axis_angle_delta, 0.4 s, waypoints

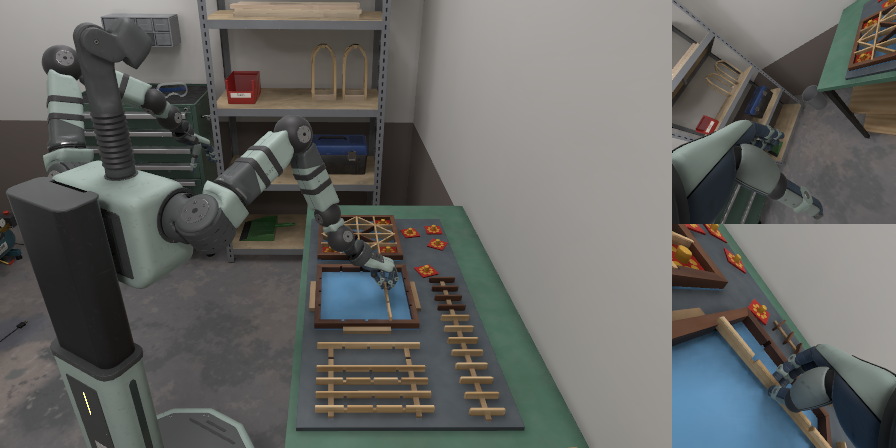R 446 -474 44, 7 -15 -99, 52 -84 17, 2, tips 13 33 104, 20 48 104, 6 47 105, -9 36 47. L 483 184 253, 0 0 -100, -100 0 0, 81, tips 13 10 103, 18 -89 104, 3 -89 105, -11 -90 102. Base. Camera -571 -876 834, 77 42 -48, 49 -87 1

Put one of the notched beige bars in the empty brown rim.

right position: 0.0 0.0 -0.8; gripper: 0.0; thumb: 0.1 1.7 -0.7; index: -0.1 -0.7 -0.2; middle: -0.1 -0.8 -0.4; ring: 0.0 0.0 0.0
left position: 0.0 0.0 0.0
base: 0.0 0.0 0.0
